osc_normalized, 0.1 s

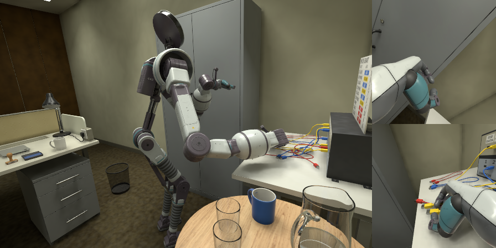R 571 -420 785, 4 70 -72, 99 7 13, 7, tips 24 39 133, 26 78 135, 9 55 93. L 534 -140 1159, 85 -40 -34, -42 -91 0, 7, tips 24 -39 133, 27 -78 135, 9 -54 93. Base. Camera -336 -1244 1251, 38 89 -24, 91 -40 -7

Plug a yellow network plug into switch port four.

[-0.001, -0.006, 0.000, -0.005, 0.027, 0.007, 0.87, 0.000, 0.000, 0.000, 0.000, 0.000, 0.000, 0.000, 0.000, 0.000, 0.000, 0.000, 0.000, 0.000, 0.000, 0.000, 0.89, 0.000, 0.000, 0.000, 0.000, 0.000, 0.000, 0.000, 0.000, 0.000, 0.000, 0.000, 0.000]
